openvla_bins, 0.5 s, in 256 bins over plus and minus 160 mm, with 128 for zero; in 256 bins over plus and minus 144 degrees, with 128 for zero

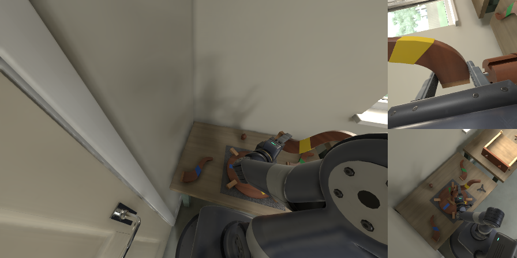R 358 54 516, 84 -36 41, 1 76 65, 61. Base. Camera 785, 0 -67 -74

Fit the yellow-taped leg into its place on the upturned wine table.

133 154 140 131 132 132 120 128 128 128
